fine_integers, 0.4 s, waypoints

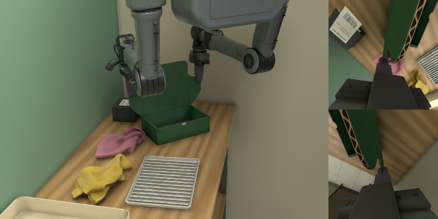R 455 -187 196, 0 5 -100, 100 1 0, 3. L 453 145 196, 0 -4 -100, -100 0 0, 3. Base. Camera -1026 727 778, 83 -41 -39, -46 -89 -3
45535,-18734,19582,-21930,-22048,-509,304,45336,14472,19590,21965,-21999,436,257,0,0,0

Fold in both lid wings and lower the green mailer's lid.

45110,-18652,19582,-22775,-21180,-519,47,44949,14332,19592,22826,-21122,456,2,3,2,0
